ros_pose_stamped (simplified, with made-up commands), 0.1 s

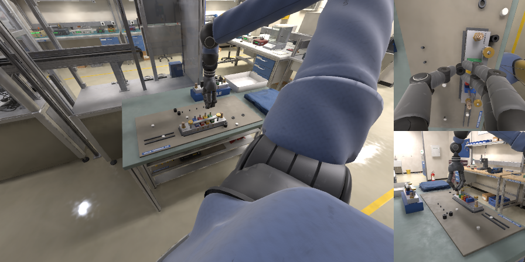R 530 -639 129, 0 -1 -100, -89 45 0, 9, tips 0 -18 176, 15 15 178, -15 14 178. Base. Head -48 44. Camera 108 -70 585, 48 -53 -70, -74 -67 0
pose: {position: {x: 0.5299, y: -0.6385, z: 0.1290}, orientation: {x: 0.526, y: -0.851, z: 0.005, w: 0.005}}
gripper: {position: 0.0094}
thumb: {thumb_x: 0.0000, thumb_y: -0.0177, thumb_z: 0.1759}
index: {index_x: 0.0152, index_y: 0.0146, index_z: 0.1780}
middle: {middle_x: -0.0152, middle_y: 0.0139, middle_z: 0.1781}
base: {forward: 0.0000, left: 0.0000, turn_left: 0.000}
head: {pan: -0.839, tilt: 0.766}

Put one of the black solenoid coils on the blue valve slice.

pose: {position: {x: 0.5374, y: -0.5845, z: 0.1450}, orientation: {x: 0.526, y: -0.851, z: -0.001, w: 0.002}}
gripper: {position: 0.0000}
thumb: {thumb_x: 0.0000, thumb_y: -0.0097, thumb_z: 0.1728}
index: {index_x: 0.0152, index_y: 0.0084, index_z: 0.1759}
middle: {middle_x: -0.0152, middle_y: 0.0075, middle_z: 0.1757}
head: {pan: -0.838, tilt: 0.766}
